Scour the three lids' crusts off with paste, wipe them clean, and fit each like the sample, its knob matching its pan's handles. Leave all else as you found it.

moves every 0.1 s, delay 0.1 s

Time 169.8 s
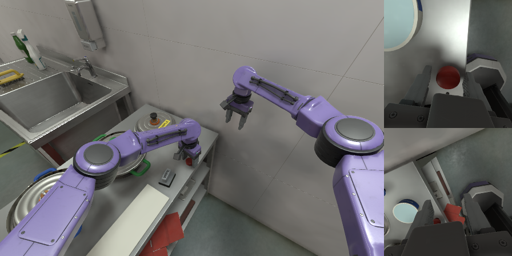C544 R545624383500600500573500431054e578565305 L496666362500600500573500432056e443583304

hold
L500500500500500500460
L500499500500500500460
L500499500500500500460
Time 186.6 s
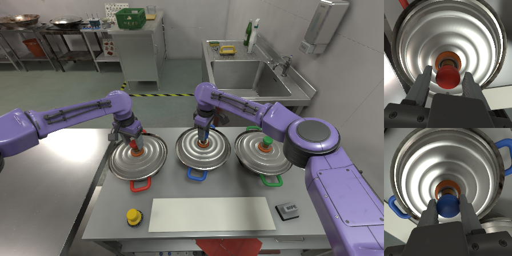C544 R511635375500600500557500582038e562569309 L438635363500600500597500474054e399558291

R501502499500575500500 L500500500500425500500e510486501
R501502499499575500500 L500500500500425500500
R501502499500575500500e495491499 L500499500500425500500
R500502499500575501500 L500499500500426500500e513483500
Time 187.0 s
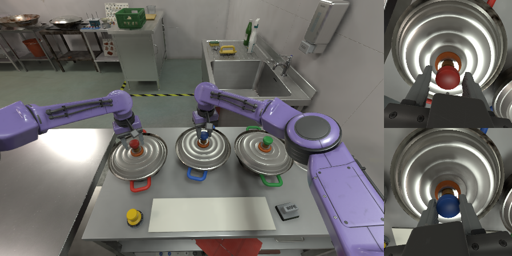C544 R512634375500600500599500516038e561565308 L438635363500600500586500552054e402553292

R500502499500575501500 L500499500500426500500
R500502499500575501500 L500500500500426500500e514484500
R500502499500575501500 L500500500500425500500
R499502499500575501500 L500500500500428500500
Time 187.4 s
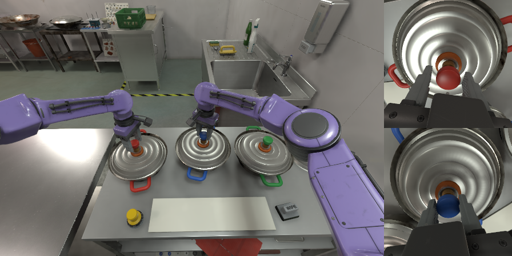C544 R512634375500600500580500440038e559561307 L438635362500600500523500597054e406547292

R499502499500575501500e491490497 L500500500500440500500e523481500
R499502500500572500500 L500499501500455500500
R499501500500560500500 L500500501500474500500e517489500
R499500500500545500500 L500500501501487500500
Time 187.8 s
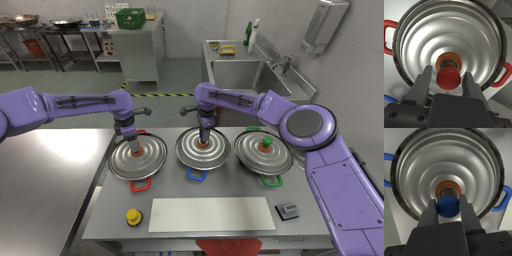C544 R512635375500600500513500401038e556558307 L438635362500600499455500589054e413542292

R499499500500527500500
hold
hold
hold
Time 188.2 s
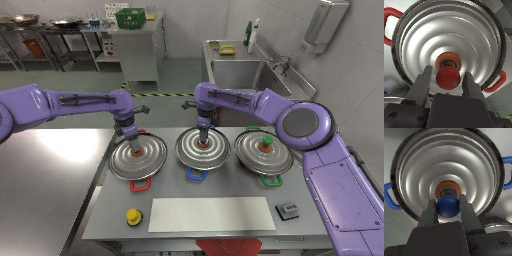C544 R512635374500600500473500404038e554556306 L438635363500600500445500584054e415540292

hold
R500499500500499500516 L500500500500501500460
L499500500500502500460e504498500
R500500500500498500500 L500500499499502500461e506498501
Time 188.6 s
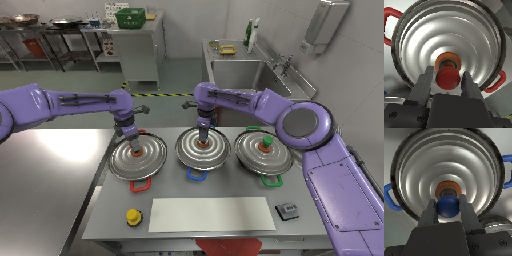C544 R512635374500600500472500404049e554556306 L438635363500600500445500584039e415540292

R500501500500497500500 L499501500500503500500e507497500
R500501500500492500500 L500502500500508500500
R500500500500484500500 L500503500500516500500
R500500500500466500500e507506502 L500503500500534500500
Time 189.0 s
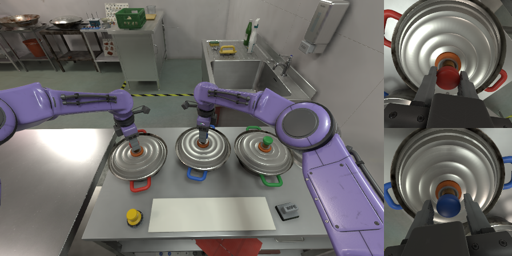C544 R512634375500600500476500403054e554556306 L438635363500600500448500585038e417539292

R500500500500449500500 L500503500500552500500
R500500500500436500500 L500503500500566500500e479515501
R500500501500431500500 L500503500500572500500
R500500500500428500500e510511503 L500503500500574500500e477519500
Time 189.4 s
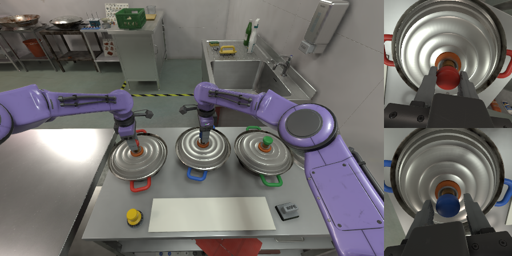C544 R512634375500600500520500402054e556558307 L438635363500600500490500600038e414542292

R500500501500428500500 L500503500500575500500
R500500500500427500500 L500503500500575500500
R500501500500427500500e508512502 L500503500500575500500e481520500
R501500500500427500500 L500503500499575500500
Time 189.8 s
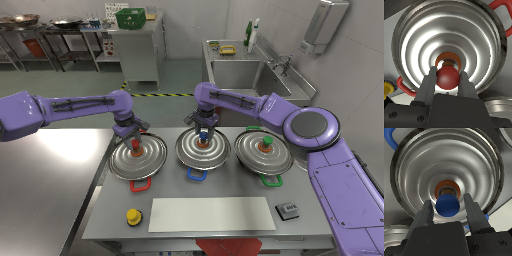C544 R512634375500600500583500444054e559561308 L438635363500600500564500577038e407547292

R500501501500428500500 L500503500499575500500
R500500501500428500500e506513502 L500503500499576500500e486520500
R500501501500428500500 L500503500500576500500
R500500500500427500500 L500503500500576500500e487521500
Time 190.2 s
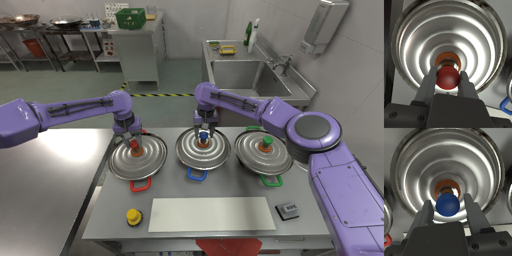C544 R512634375500600500598500519054e561565308 L438635363500600500600500508038e403552292

R500500500500427500500 L500503500500575500500
R500500500500427500500e504513501 L500503500500575500500
R501500501500427500500 L500503500500575500500
R501501501500428500500 L500503500500575500500e492519500
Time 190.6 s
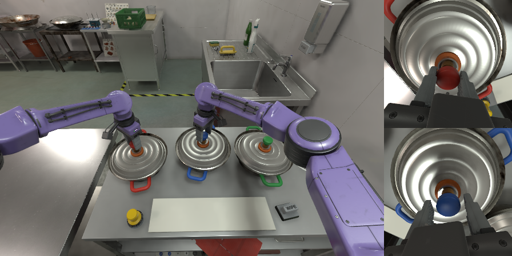C544 R512634374500600500556500583054e562569309 L438635363500600500574500433038e399558292

R501500500500428500500 L500503500500575500500
R500501500501428500500e503510501 L500503500500575500500
R499500500501427500500 L500503500500575500500
R499500500501427500500e502512501 L500503500500575500500
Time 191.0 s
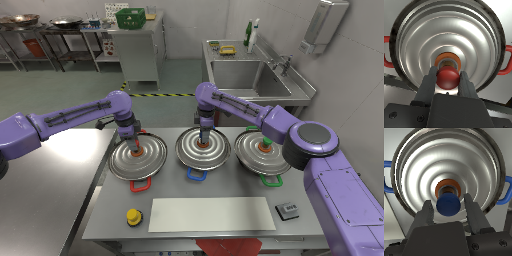C544 R512634375500600500482500598054e563572309 L438635363500600500504500400038e397563292

R500500500500427499500 L500503500500575500500
R500500500500427499500 L500502500500575500500e494517498
R501500501500427500500e500511500 L500502500500576500500e496512499
R500501500500427500500 L500502500500576500500e496518500
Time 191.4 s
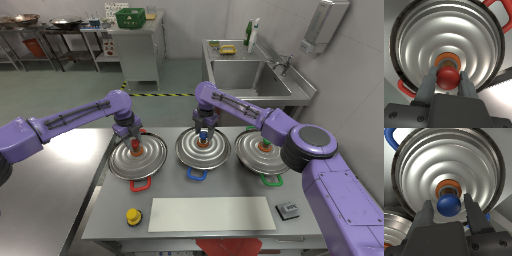C544 R512634374500600500418500557054e564574309 L438634363500600500431500428038e396566291

R500500500500428500500 L500502500500576500500
R500501500500428500500e499510500 L500502500500575500500
R500500500500428500500 L500502500500575500500
R500500500500427500500e500512499 L500502500500575500500e499518499
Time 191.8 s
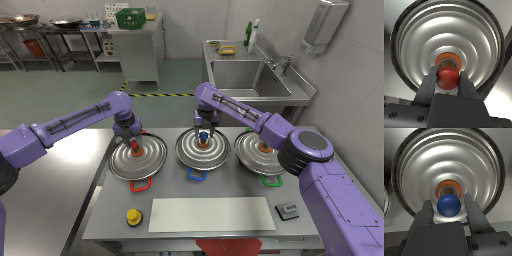C544 R512635374500600500402500482054e564578309 L438635363500600500400500500038e395572291

R500500500500429500500 L500502500500573500500
R501501500500441500500e500507500 L500501500500560500500e499517499
R500500501500456500500 L500500500500545500500
R500500501500474500500 L500500500500527500500
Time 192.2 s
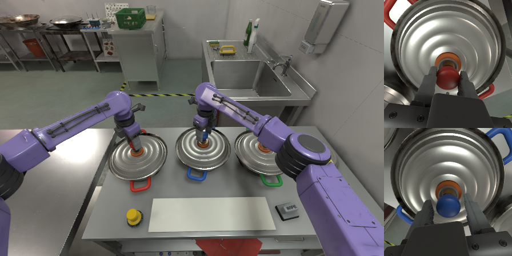C544 R512634374500600500440500420054e564581309 L438635363500600500428500569038e394576291

R500500500
hold
hold
hold
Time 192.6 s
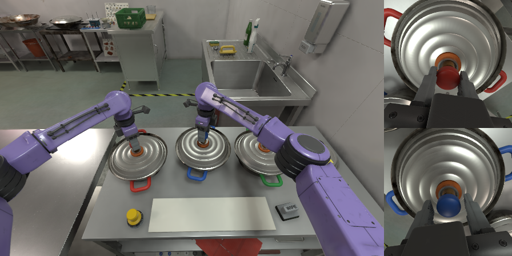C544 R512634375500600500460500408054e564581309 L438635363500600500446500584038e394578291

R500500500500501500460 L500500500500499500516
R500500500500502500460
R500500500500502500460 L500500500500498500500
R500501500500503500490 L500499500500497500500
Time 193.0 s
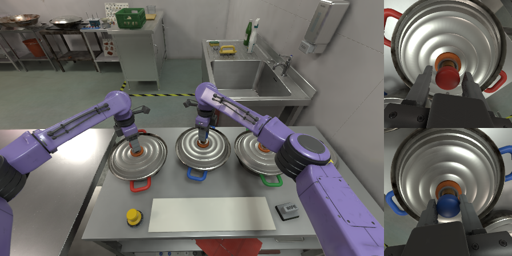C544 R512634374500600500460500408039e564581309 L438635363500600500446500584054e394578291

R500502500500508500490e499503500 L500499500500492500500
R500503500500516500490 L500500500500484500500
R500503500500534500500 L500500500500466500500
R500503500500551500500e501497500 L500500500500448500500e499492501
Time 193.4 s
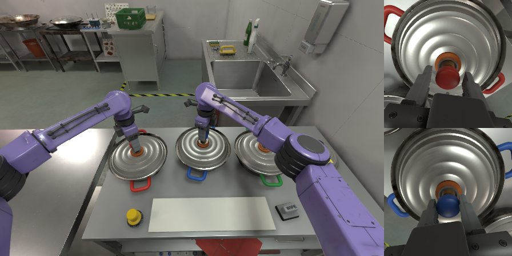C544 R512635375500600500453500412038e563582309 L438635363500600500440500580054e394577291

R500503500500564500500 L500500500500434500500
R500503500500571500500 L500500500500427500500
R500503500500573500500e501493500 L500501500500425500500e501487500
R501503501500574500500 L500500501500424500500
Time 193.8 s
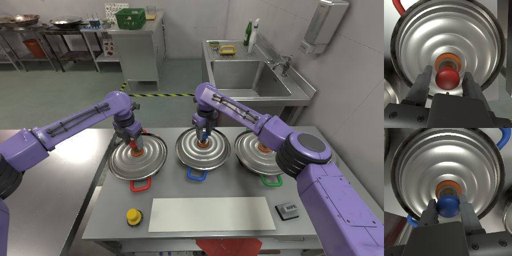C544 R512635375500600500412500452038e564580309 L438635363500600500405500531054e394574291

R501503501500574500500 L500500501500424500500e502490501
R501503501500574500500e501491500 L500500501500424500500
R501503501500574500500 L500500501500424500500
R501503501500574500500e501494499 L500500501500424500500
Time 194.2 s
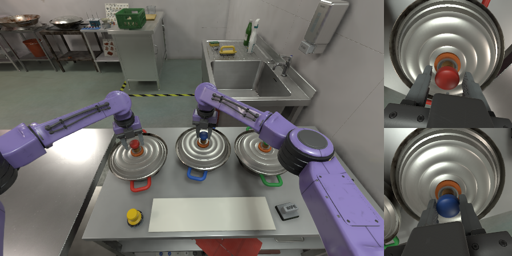C544 R512635375500600500404500529038e564577309 L438635363500600500412500452054e395570292

R501503501500574500500 L501500501500424500500
R502503500500574500500 L501500500500424500500
R502503500500574500500 L501500500500424500500e505485501
R502503500500573500500 L500500500500424500500
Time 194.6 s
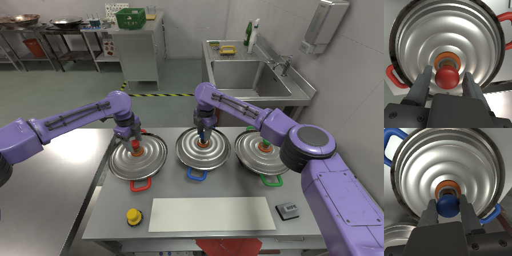C544 R511635375500600500453500588038e563574309 L438635363500600500475500403054e396565292

R502503500500573500500e499491500 L500500500500424500500
R501503500500574500500 L500499501500425500500
R501503500500574500500e498492499 L501499501500425500500e507485501
R501503500500574500500 L500500500500425500500
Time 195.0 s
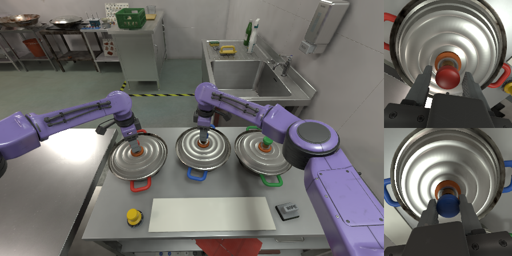C544 R512635375500600500528500596038e563570309 L438635363500600500554500416054e398561292

R501503499500574500500 L501500500500424500500
R501503499500574500500e496491499 L500500500500424500500e509484501
R501503499499574500500 L500500500500424500500
R501503499499574500500 L500500500500424500500
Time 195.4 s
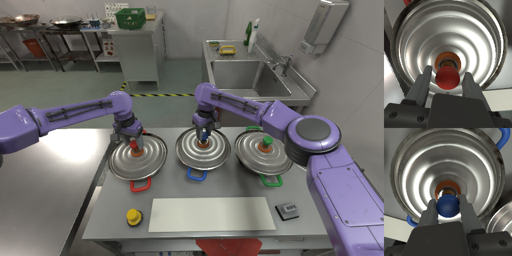C544 R512635375500600501588500547038e562567308 L438635363500600500598500481054e401555292

R501503499499573500500e494491499 L500499500500424500500e512483500
R501503499499573500500 L500499500500424500500
R500503499499573500500 L500500500500424500500
R500503499500574500500e493490498 L500500500500424500500e516483500
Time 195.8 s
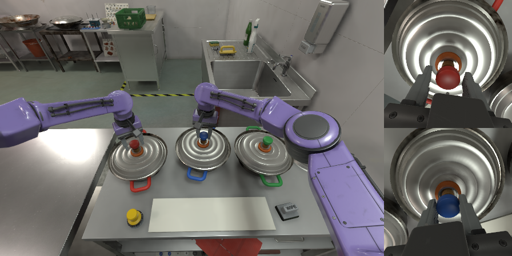C544 R512635375500600500596500471038e560564308 L438635363500600500581500559054e404550292

R500502499500574500500 L500500501500424500500
R500502499500574500500 L500500501500424500500e517485500
R500502499500574500500 L500500501500425500500
R499502500500572500500e492492497 L500500500500427500500
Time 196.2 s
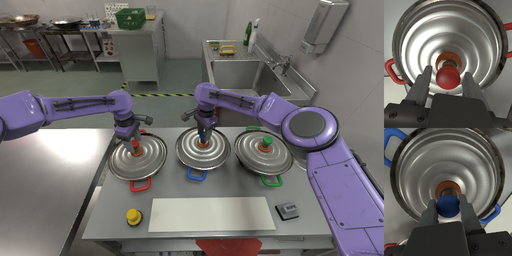C544 R512635375500600500547500412038e558560307 L438635363500600499512501599054e410545292

R499501500500560500500 L500500500500440500500e526483500
R499500500500544500500 L500499500500455500500
R499500500500526500500e494493498 L499500501500474500500e521490500
R499500500500513500500
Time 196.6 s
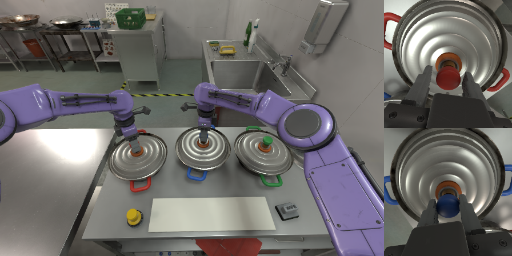C544 R512635375500600500481500402038e555558307 L438635363500600500446501584054e417540292

hold
hold
hold
hold
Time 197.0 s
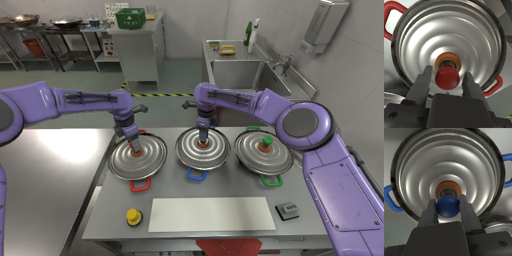C544 R512635374500600500470500405038e554556306 L438635363500600500437501577054e420538292

R500500500500499500516 L500500500500501501460
L500500500500501501460
R500500500500498500500 L500500500500502500460e505498500
R501500500500497500500 L500501500500503500500e506497499
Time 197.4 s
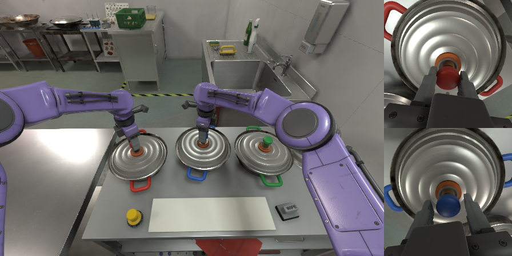C544 R512635374500600500471500404054e554556306 L438635363500600500437500578038e420538292

R500500500500492500500 L500502500500508500500
R500500500500484500500 L500503500500516500500
R500500500500467500500 L500503500500534500500
R500500500500449500500 L500503499500553500500e482509500
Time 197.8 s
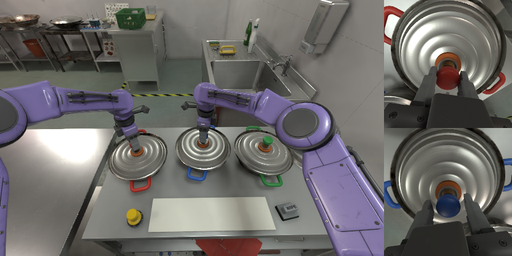C544 R512635375500600500481500402054e554557306 L438635363500600500445500584038e421538292

R500500500500436500500 L500503499500567500500
R500500501500430500500e511511503 L500503499500574500500
R500500500500428500500 L500503499500576500500
R500500500500427500500 L500503500500577500500e475518500
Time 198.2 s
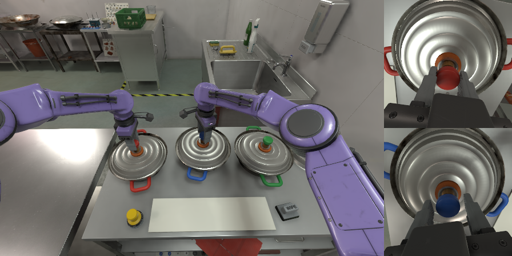C544 R511635374500600500545500411054e556558307 L438635363499600500510500599038e416541292

R501500500500427500500 L500503500500577499500
R500500500500427500500e508513503 L500503500500577499500
R500500501500427500500 L500503500500577499500
R500500501500427500500 L500503500500577500500e480520499
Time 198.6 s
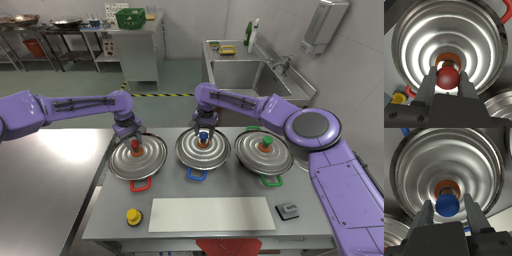C544 R512635374500600500595500469054e560562308 L438635363499600500580500560038e409545292

R500500501500427500500 L500503500500577500500
R500500500500428499500e505513502 L500503500500577500500
R500500500500428499500 L500503499499577500500
R500501500500427499500 L500503499499577500500e486522500
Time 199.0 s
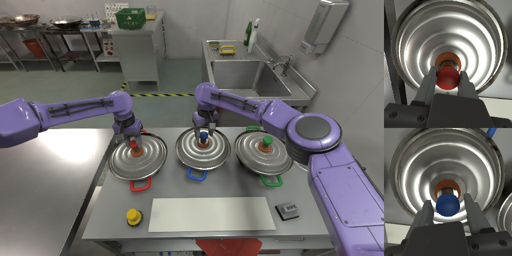C544 R512635375500600500589500545054e561565308 L438635363500600501599500483038e403551292

R500500500500427500500 L500503499499577500500
R500501500500427500500e505514501 L500503500500577500500
R500500500500427500500 L500503500500577500500
R501501500500427500500 L500503500500577500500e491520500
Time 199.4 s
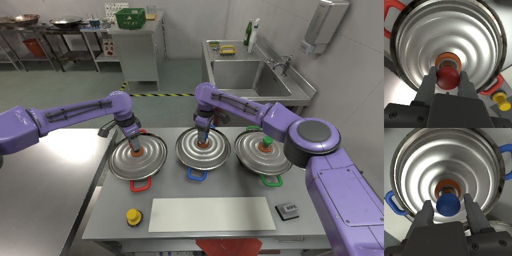C544 R512635374500600500532500595054e563569309 L438635363500600500555500416038e400557292

R500500501500427500500 L500503500500576500500
R500500501500427500500 L500503500500577500500
R500500500500427500500e501510500 L500503500500577500500e494517500
R500500500500427500500 L500503500500577500500
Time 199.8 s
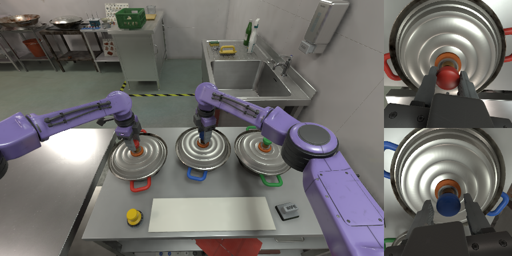C544 R512635375500600500455500589054e563573309 L438635363500600500476500403038e397562292

R500500500500427500500 L500503500500577500500e495517500
R500500501500427500500 L500503500500577500500
R500501500500427500500e501512500 L500502500500577500500e495518499
R500501500501427500500 L500502500500577500500
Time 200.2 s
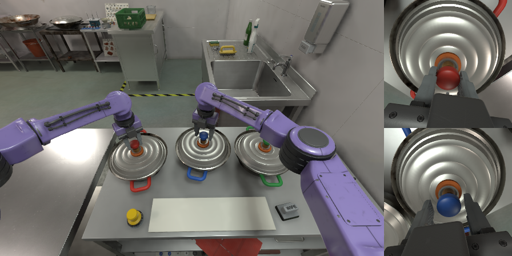C544 R512635375500600500405500531054e564576309 L438635363500600500413500451038e396566291

R500501500500427500500 L500502500500577500500
R500500501500427500500e499511500 L500502500500577500500e497516501
R501500501500427500500 L500502500500577500500e497519499
R500500500500430500500 L500502500500574500500
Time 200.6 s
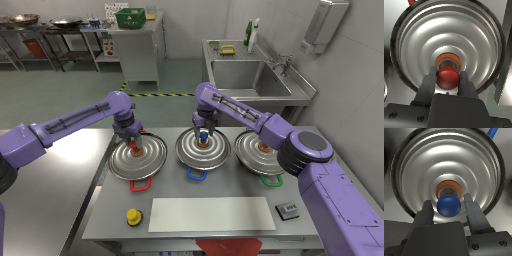C544 R512635375500600500411500455054e564579309 L438635363500600500405500531038e395571291

R500500500500442500500 L500501500500561500500e498515500
R500500500500456500500 L500500500500546500500
R500500500500474500500 L500500500500527500500
L500500500500514500500
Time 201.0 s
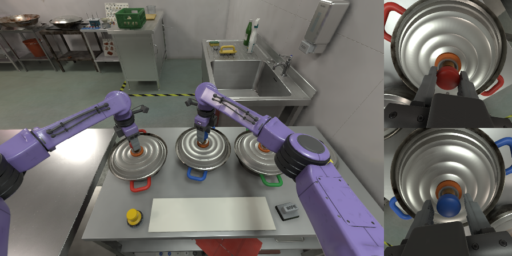C544 R512635375500600500453500412054e563581309 L438635363500600500442500581038e394575291

hold
hold
hold
hold
R500500500500501500460 L500500500500499500516
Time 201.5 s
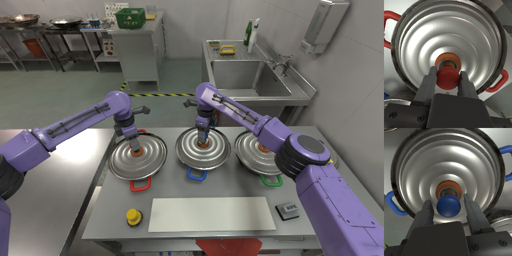C544 R512635374500600500460500409054e563581309 L438635363500600500449500586038e394576291

R500501500500501500460
R500501500500502500460 L500500500500498500500
R500501500500503500500 L500500500500497500500
R500502500500508500500 L500500500500492500500
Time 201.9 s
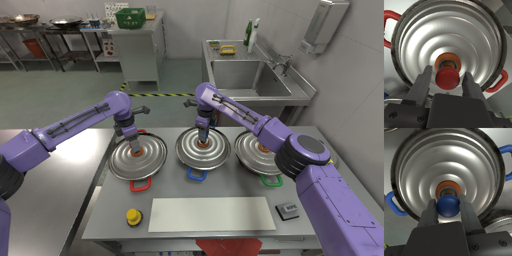C544 R512635375500600500459500409038e563581309 L438635363500600500448500585054e394576291

R500504500500516500500 L500500500500484500500
R500504500500534500500e500501500 L500500500500466500500e499496501
R500504500500551500500 L500500500500448500500
R500504500500564500500 L500500501500434500500
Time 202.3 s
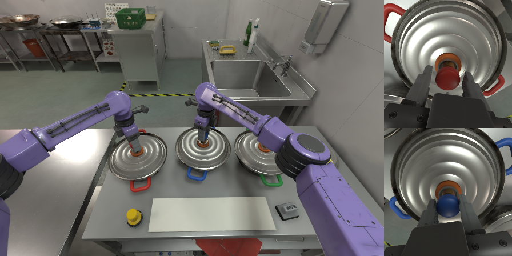C544 R512635375500600500446500416038e563581309 L438635363500600500436500577054e394575291

R500504500500570500500 L500500501500428500500e501487500
R500504500500573500500 L501500501500426500500
R501504500500574500500e502493499 L500500501500425500500e501489499
R501504501500574500500e501493500 L500500501500425500500
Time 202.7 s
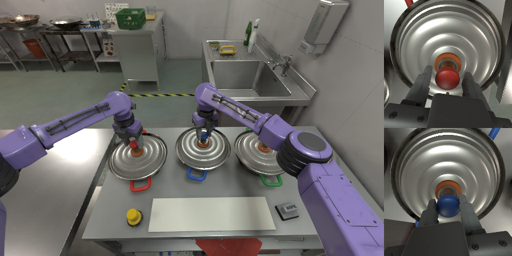C544 R511635375500600500404500470038e564579309 L438635363500600500401500514054e394572291

R501504501500574500500e499494501 L500500500499425500500
R501504501500574500500e500493501 L500500500499425500500
R501504501500574500500e500492500 L501500501499425500500e503489500
R501504500500574500500e501492499 L501500501500425500500
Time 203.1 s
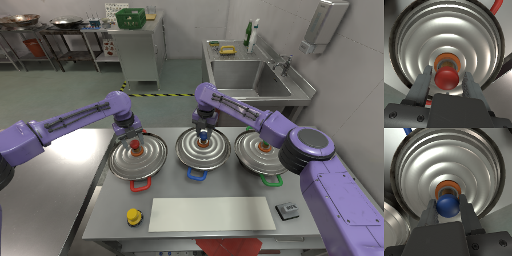C544 R512635375500600500412500547038e564576309 L438635363500600500421500439054e395568292

R501504500500573500500 L501500501500425500500
R501503500500573500500 L500500500500425500500
R502503500500573500500 L500500501500425500500
R502503500500574500500e499491499 L500500500499425500500e508483501
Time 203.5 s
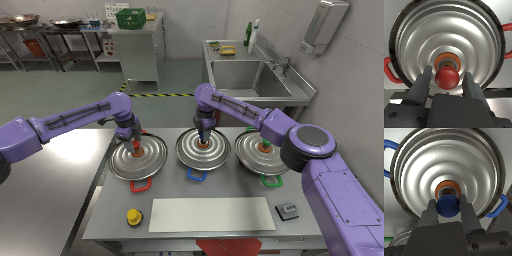C544 R511636375500600500470500596038e563573309 L438636363500600500490500401054e396564291

R502503500500574500500 L500500501499425500500
R502503500500574500500 L501500500499425500500e509486501
R501503500500574500500 L501499500500425500500
R501503500500574500500 L501499500500425500500
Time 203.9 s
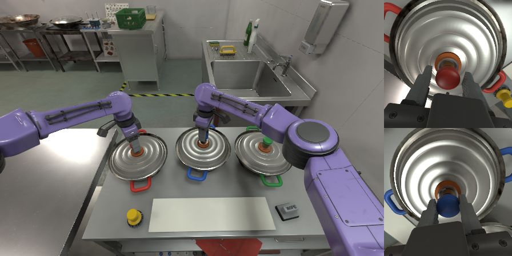C544 R512635375500600500547500588038e562570309 L438636363500600500565500424054e399558292

R501503499500574500500e497490499 L500499500500425500500e510483500
R501503499500574500500 L500500500500426500500
R501503499500573500500 L500500500500425500500
R501503499499573500500e495491499 L500500500500425500500e515483501
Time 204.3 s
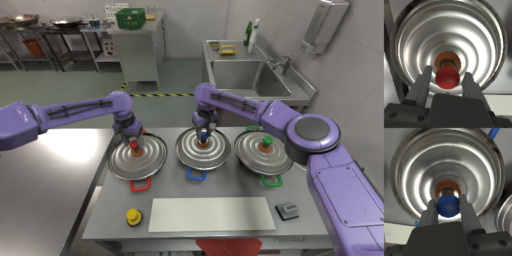C544 R512635375500600500596500529038e561566308 L438635363500600500600500494054e402553292

R501503499499573500500 L500500500500425500500
R501503499499574500500 L500500501500425500500e516485501
R500503499500574500500 L500499501500426500500
R500503499500574500500e493490498 L500499501500425500500
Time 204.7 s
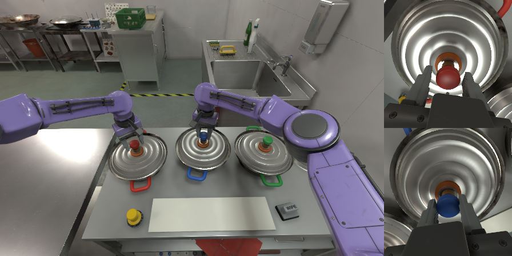C544 R512635375500600500589500454038e559562308 L438635362500600500573500568054e407547292

R500503499500574500500 L500500500500428500500
R500503499500574500500 L500500500500440500500e516488500
R500503500500571500500 L500500500500456500500
R500502500500559500500 L500500500500474500500
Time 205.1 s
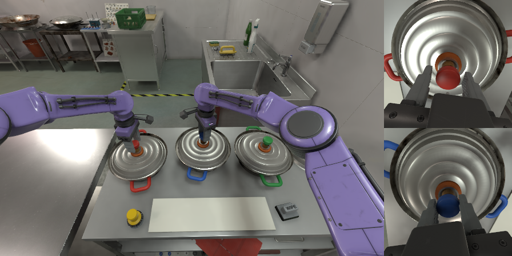C544 R512635375500600500529500404038e557559307 L438636363500600500505500600054e413542292

R500500500500544500500 L499500501500487500500
R500500500500527500500
L500500501
hold
